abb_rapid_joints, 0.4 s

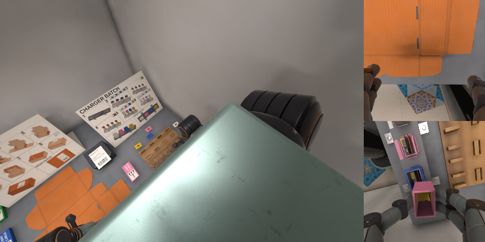R joints -30 -1 131 -1 -101 8, 260 -243 123, 0 0 -100, 99 -15 0, 24, tips 0 -21 144, 12 20 146, -12 20 146. L joints -31 16 134 14 -101 101, 254 265 141, -1 0 -100, 0 -100 0, 126, tips 0 75 145, 12 -74 147, -12 -74 147. Torso joints 870. Base. Camera 111 -56 815, 36 -34 -87, -69 -72 0
T_ROB_R: MoveAbsJ [-29.9,-1.0,131.2,-1.3,-100.9,7.8], vmax, fine, tool0;
T_ROB_R: g_MoveTo 23.6;
T_ROB_R: Set_thumb [0.0,-20.7,144.0];
T_ROB_R: Set_index [11.5,20.0,146.0];
T_ROB_R: Set_middle [-11.5,20.1,146.1];
T_ROB_L: MoveAbsJ [-31.1,15.9,133.9,13.9,-101.4,101.2], vmax, fine, tool0;
T_ROB_L: g_MoveTo 126.1;
T_ROB_L: Set_thumb [0.0,75.1,145.4];
T_ROB_L: Set_index [11.5,-74.1,146.5];
T_ROB_L: Set_middle [-11.5,-74.1,146.5];
Set_torso [869.6];
Set_base [0.0,0.0,0.0];

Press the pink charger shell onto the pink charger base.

T_ROB_R: MoveAbsJ [-29.1,0.5,130.4,0.2,-101.1,8.8], vmax, fine, tool0;
T_ROB_R: g_MoveTo 8.6;
T_ROB_R: Set_thumb [0.0,5.0,131.7];
T_ROB_R: Set_index [11.5,-2.8,137.0];
T_ROB_R: Set_middle [-11.5,-2.7,137.2];
T_ROB_L: MoveAbsJ [-30.2,14.0,133.5,12.3,-102.4,99.8], vmax, fine, tool0;
Set_base [-51.2,33.7,9.5];
